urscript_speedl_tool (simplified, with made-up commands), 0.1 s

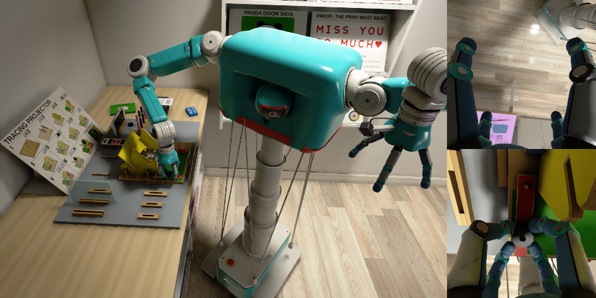R -204 805 817, 0 100 0, 69 0 72, 28, tips 0 -20 123, 21 0 123, 0 21 123, -21 0 123. L 361 398 433, 0 100 0, -78 0 62, 126, tips 0 73 123, 73 0 123, 0 -73 123, -73 0 123. Base. Camera 862, 1 63 77, 100 -2 0

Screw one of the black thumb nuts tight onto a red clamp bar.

right: speedl(in_tool([0.006, 0.002, -0.001, 0.00, 0.01, 1.88]), a=5)
right: rq_move(214)
right: set_thumb([0.000, 0.019, 0.000])
right: set_index([-0.014, 0.000, 0.000])
right: set_middle([0.000, 0.012, -0.004])
right: set_ring([0.014, 0.000, 0.000])
left: speedl(in_tool([0.000, 0.000, 0.000, 0.00, 0.00, 0.00]), a=5)
left: rq_move(0)
left: set_thumb([0.000, 0.000, 0.000])
left: set_index([0.000, 0.000, 0.000])
left: set_middle([0.000, 0.000, 0.000])
left: set_ring([0.000, 0.000, 0.000])
set_base([0.000, 0.000, 0.00])
